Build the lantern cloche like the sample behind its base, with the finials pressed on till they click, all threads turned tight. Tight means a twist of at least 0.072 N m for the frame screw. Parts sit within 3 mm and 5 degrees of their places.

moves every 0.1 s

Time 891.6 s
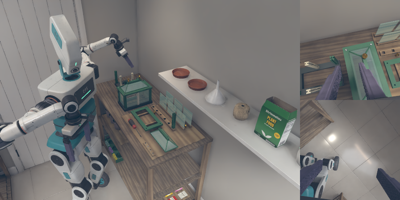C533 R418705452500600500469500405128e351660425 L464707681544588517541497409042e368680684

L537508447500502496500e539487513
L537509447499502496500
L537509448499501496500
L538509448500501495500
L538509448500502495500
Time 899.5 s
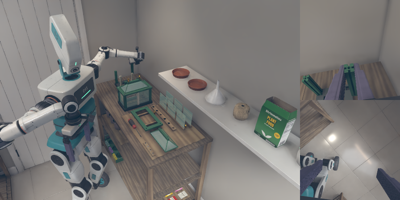C533 R418705452500600500469500405128e351660425 L453736757462557573589500546020e407681690

L470541520e490505502
L478533514499499500500
L485521509
L493510503
hold
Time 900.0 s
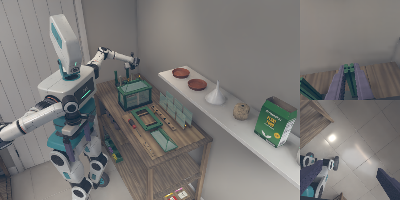C533 R418705452500600500469500405128e351660425 L442751764460558571587500549020e404682690

hold
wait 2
L500500500
L500501500
L500502500
L500503500501500500500
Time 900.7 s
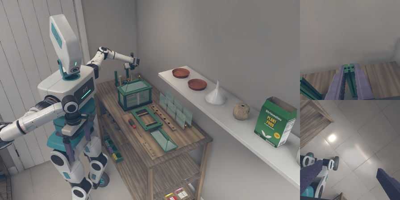C533 R418705452500600500469500405128e351660425 L442751764460558571587500549020e404682690

L499504500
L499505500
L500506500
L500506500
L500505500
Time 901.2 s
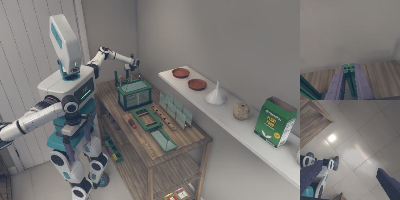C533 R418705451500600500469500405128e351660425 L442754764460557572587500549020e406683690

L500506500
L500505500
L500504500
hold
L500501500
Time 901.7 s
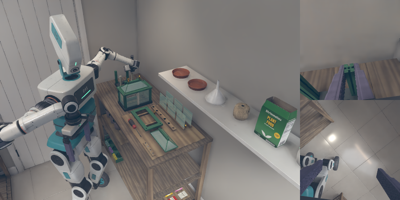C533 R418705452500600500469500405128e351660425 L442757764460557572587500549020e407683690

hold
hold
L500501500500500500516
L501500500
hold
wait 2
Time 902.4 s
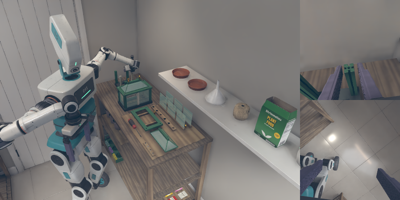C533 R418705452500600500469500405128e351660425 L442757764460557572587500549036e407683690

hold
hold
hold
hold
hold
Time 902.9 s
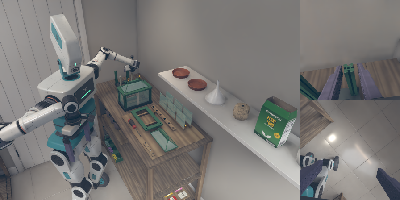C533 R418705452500600500469500405128e351660425 L442757764460557572587500549036e407683690

hold
hold
hold
L500500499
L501498496
L504494493
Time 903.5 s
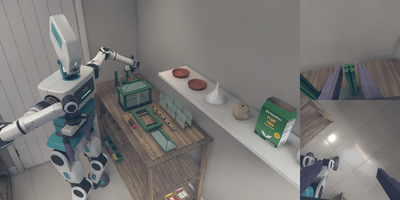C533 R418705452500600500469500405128e351660425 L442756763460557572587500549036e407683690

L507490488
L510487483
L514481475
L519477467499499500500
L525476459497499499500
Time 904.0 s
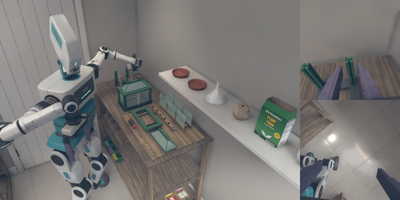C533 R418705452500600500469500405128e351660425 L449747751460558571587500549036e406682690

L530477454495500498492e512504500
L533482452493500497500e518506498
L536488451491500496500
L538494450489500495500
L539498450488499494500
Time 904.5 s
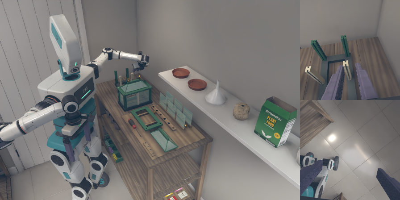C533 R418705452500600500469500405128e351660425 L468739725465570562588500548028e416684689

L540501451487499493500
L541502451486500493500
L541502450485500493500
L540502450486500493500
L540502450486500493500
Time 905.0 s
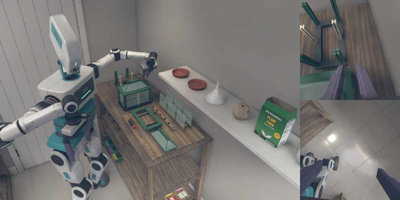C533 R418705452500600500469500405128e351660425 L490739698475588541587501549028e433683683

L541502450486500492500
Re501500500 L540503450486500492500e524494485
L539504449486500493500
L538506448486500493500
L536511448487500493500
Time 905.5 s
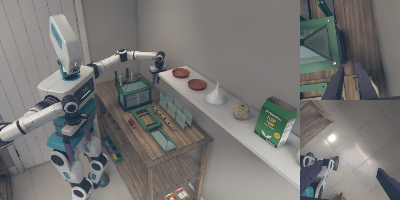C533 R418705452500600500469500405128e351660425 L512741670488598517587502549028e447681674

L534514449488500493500
L530516452489500494500
L521515463492500495500
L513511476495500496500
L506505488
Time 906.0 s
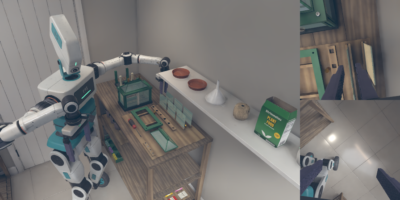C533 R418705452500600500469500405128e351660425 L526749648498600500588502548028e455684667

hold
hold
hold
hold
L499504500
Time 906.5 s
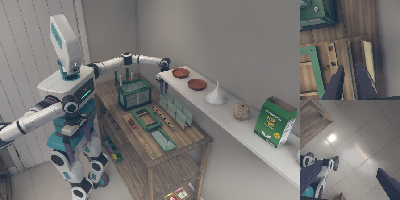C533 R418705452500600500469500405128e351660425 L527749647498600499588502548028e455684667

L499509500499500500500
L499515500
L499519499
L499521499500501500500
L500519499
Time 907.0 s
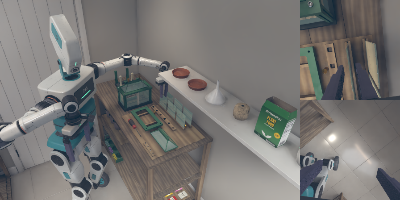C533 R418705452500600500469500405128e351660425 L526758646498600499588502548028e455686667

L500514500
L500509500500500500472
L499505500
L500502500
hold
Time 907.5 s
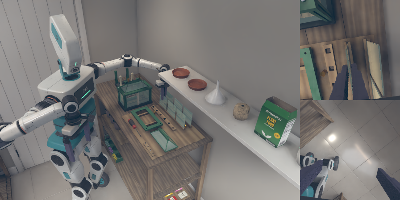C533 R418705452500600500469500405128e351660425 L526762646498600499588502548002e455688667

L500500500
hold
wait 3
L500495500
L500490500
L500482500
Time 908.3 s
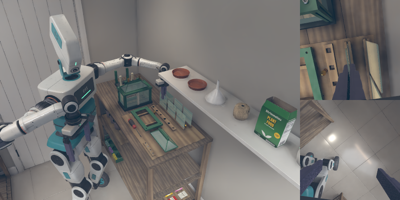C533 R418705452500600500469500405128e351660425 L526759646498600499588502548002e455687667

L499476502500501499500
L493469509498504495500
L487464518495507491500
L481460525493510488500
L478459529492512486500
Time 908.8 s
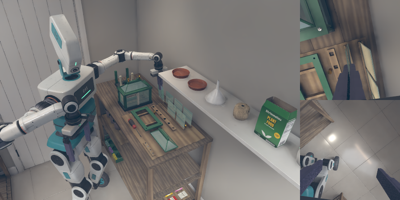C533 R418705452500600500469500405128e351660425 L520740655513599491593491537002e442683678

L476459530492513485500
L475460532493513486500
L472463535495514489500
L469468537496516491500e462505510
Re500502499 L468473540499517493500e470507506
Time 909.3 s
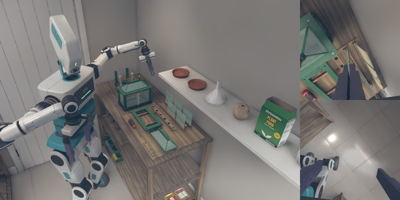C533 R418705452500600500469500405128e351660425 L504720674531592475595472512002e414683689

L465478543501517495500e479505504
L463484545503518498500e486502502
L462489546506518501500e493501501
L462494547508518503500e495494501
Re500498501 L462498547509518504500e493485501
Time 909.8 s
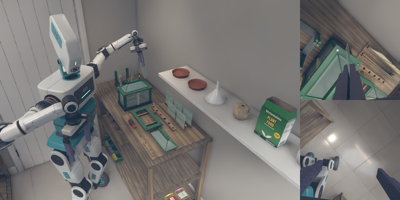C533 R418705452500600500469500405128e351660425 L483713699523594473593471478002e406684690

L461500548510519504500e490476500
L461500548511519504500e491473500
L462499548510519504500e491470497
L462499549510519504500e494469496
L462499549510519503500e494468494
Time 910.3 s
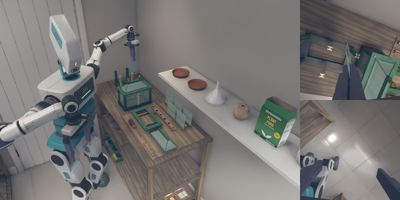C533 R418705452500600500469500405128e351660425 L462713725508598485580484442002e401669689

L462500548510519503500e496474494
L460504547509519503500
L459509545508518503500
L458516540507517502500
L458521533506516502500
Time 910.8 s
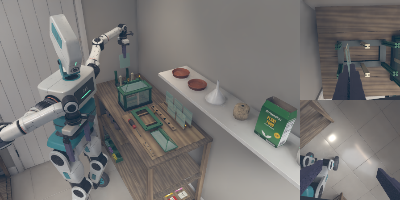C533 R418705452500600500469500405128e351660425 L439718748501600498557497418002e399663688

L467521522504511502500
L479517512502506501500
L490509504
L497503500500501500500
hold
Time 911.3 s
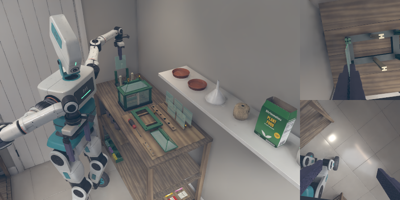C533 R418705452500600500469500405128e351660425 L431724753500600500549500413002e393666688

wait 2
L500500500
L500501500
L501503500
L501505500
L501505500
L500505500
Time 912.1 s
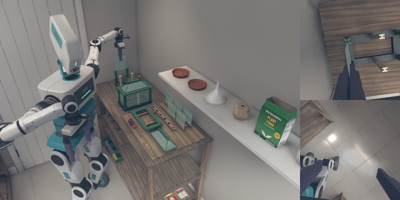C533 R418705452500600500469500405128e351660425 L431726753500600500549500413002e393667688

L500505500
L500505500
L500505500
L500504500
L500503500
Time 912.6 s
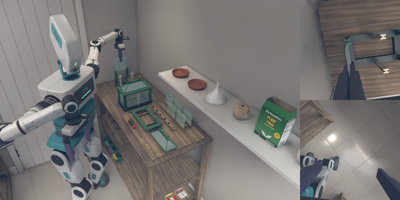C533 R418705452500600500469500405128e351660425 L431729753500600500549500413002e393668689

L500502500
hold
hold
L500504500
L500510500
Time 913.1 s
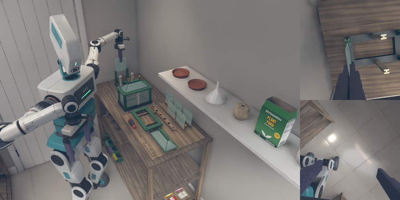C533 R418705452500600500469500405128e351660425 L431730753500600500549500413002e393668689

L500517500
L500523500
L500526500
L500527500
L500527500
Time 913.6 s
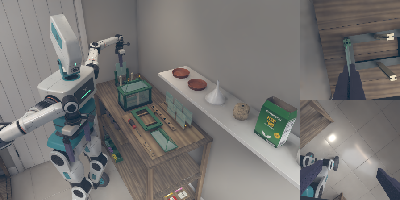C533 R418705452500600500469500405128e351660425 L431742753500600500549500413002e391673689

L500527500e500513502
L500526500e501513502
L500524500e501512502
L500519500
L500515500
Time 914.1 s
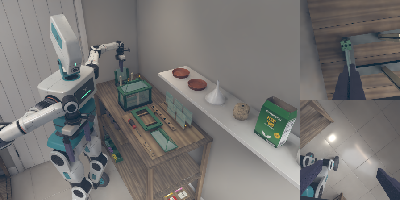C533 R418705452500600500469500405128e351660425 L431756753500600500549500413002e391679690

L500510500
L500506500
hold
hold
hold
L500500500500500500520
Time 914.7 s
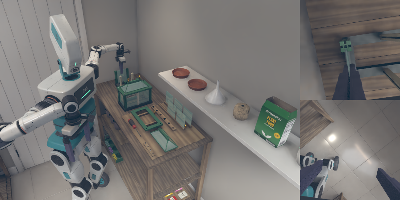C533 R418705452500600500469500405128e351660425 L431759753500600500549500413002e391680690

L500499500
hold
hold
hold
hold
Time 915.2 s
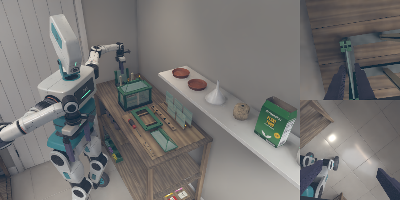C533 R418705452500600500469500405128e351660425 L431759753500600500549500413022e391680690

hold
hold
L500496500
L500491500
L500484500
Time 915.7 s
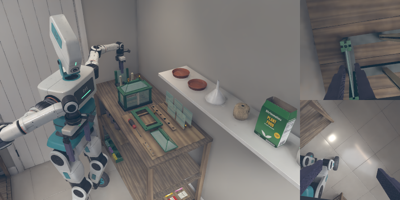C533 R418705452500600500469500405128e351660425 L431757753500600500549500413022e391679690

L501479499500500500506
L505477495500498500500
L513478488499495500500
L526484476499490500500
L537490466500485500500e498493499
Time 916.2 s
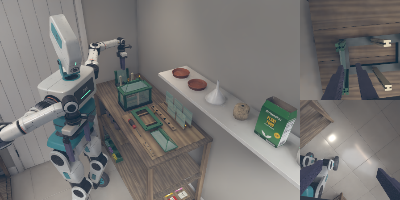C533 R418705452500600500469500405128e351660425 L437746747500600499556499417028e390674689

L542492462500483501500e504495499
L543492461500483501500e510496500
L543492460500482500500e513498501
L542492461499482500500
L542493461499483500500
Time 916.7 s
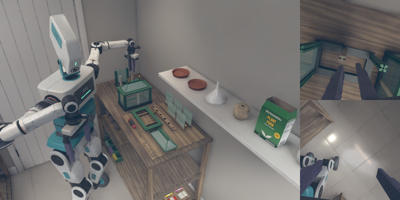C533 R418705452500600500469500405128e351660425 L461741726499600500580501440028e396672690

L543494461500483500500
L543495461500482500500
L542497460500482500500
L542499461500482500500
L542501461499482500500
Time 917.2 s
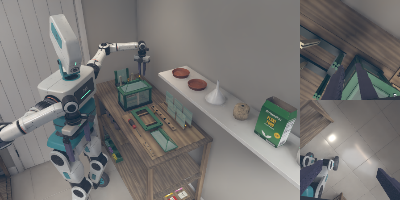C533 R418705452500600500469500405128e351660425 L484739705498600500595502469028e412675689

L542503461499482500500
L542505461500482500500
L542507461501482500500
L542508461500482500500
L542509461500483500500
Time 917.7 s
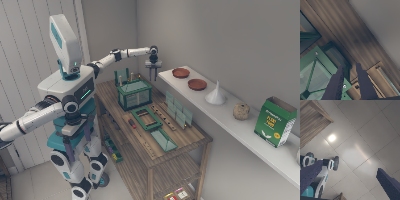C533 R418705452500600500469500405128e351660425 L508742683498600499600502503028e435685682

L542510461500483500500e540512474
L542510461501482500500
L542509462501482499500
L540510462500483499500
L537509465500484500500
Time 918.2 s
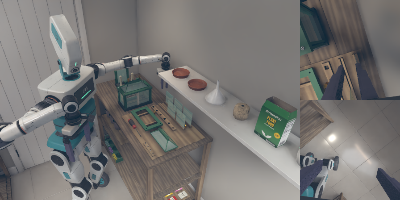C533 R418705452500600500469500405128e351660425 L531747662498600498593503536028e458691664

L529507473501488500500
L519504482501492499500
L510504492
L504503497
hold
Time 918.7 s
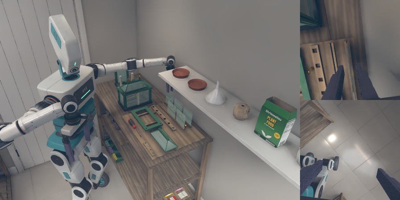C533 R418705452500600500469500405128e351660425 L539749654502600499587499549028e464691655

hold
L500505499499502505500
L500510499
L499518500500503506500
L497525501500503508500
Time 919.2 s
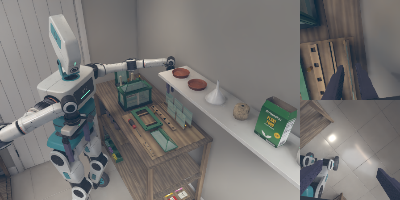C533 R417705451500600500469500405128e351660425 L540751653502600500587499549028e465692655

L496527502
L496527503
L496522503
L496515503497502506472
L497511503
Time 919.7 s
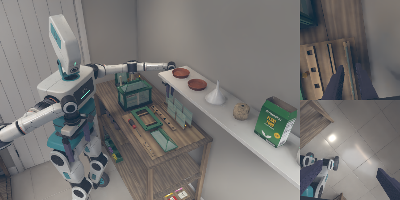C533 R417705451500600500469500405128e351660425 L540760653500600501588499548028e465695653

hold
L497508503
hold
L498507504
hold
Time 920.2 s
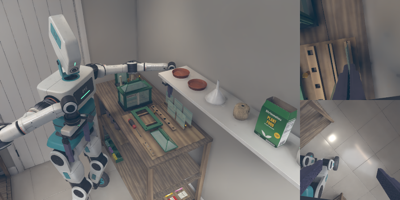C533 R417705451500600500469500405128e351660425 L539760653499600501588501548002e466695652

hold
hold
L498503504
L498497504
L498485504
L497470506498503504500
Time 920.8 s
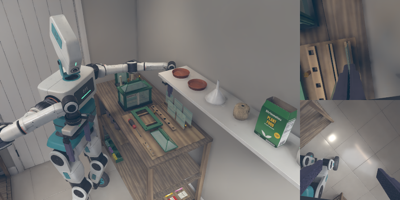C533 R418705452500600500469500405128e351660425 L539757653499600501588501547002e465695653

L490456513503507503500
L482449521508512501500
L475457524512515499500
L471466529516517497500
L470471530517519496500
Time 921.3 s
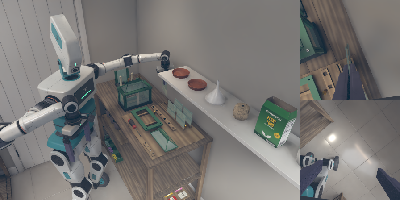C533 R418705452500600500469500405128e351660425 L528735665504597522597491523002e456687666

L470471530517519496500
L469471531516519497500
L469471531515520498500
L469473531513521499500
L468475531512521501500
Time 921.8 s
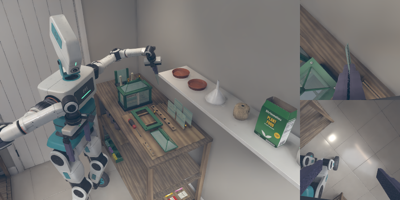C533 R418705452500600500469500405128e351660425 L511719682523587544597485480002e433683683

L466478531509522503500
L466483531505522505500
L465490530500522509500
L464497527496522512500
L462503522493520514500e466498503
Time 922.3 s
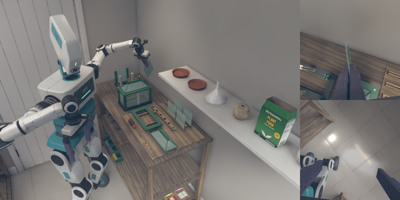C533 R418705452500600500469500405128e351660425 L491713698527590534581498442002e406678690

L460508517492519515500e473500501
L458512512491519515500e476500500
L456515509490518515500e476494499
L456516506490517515500e476483497
L458516503490515515500e480480496
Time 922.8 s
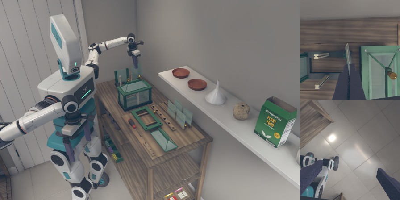C533 R418705452500600500469500405128e351660425 L467721703508599510557504418002e391675690

L468512502492512511500e486484496
L479508501495508507500e492488497
L489504500498504504500e495493498
hold
hold
hold
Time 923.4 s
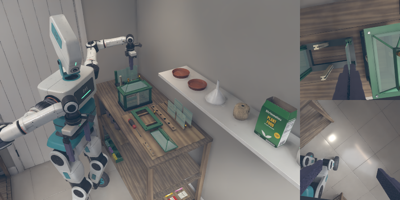C533 R418705452500600500469500405128e351660425 L459724703499600503548503412002e387669688

L500500500499500500500
L499501500
L499502499499499499500
L498503498499499498500
L498504499
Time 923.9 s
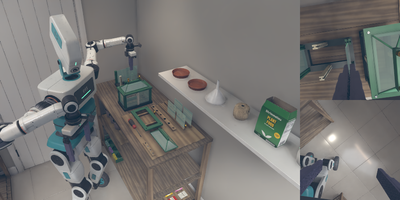C533 R418705452500600500469500405128e351660425 L459725703501600501549501413002e386670688

L499505500
L500506500499500500500
L500506500
L500504500
L500503500
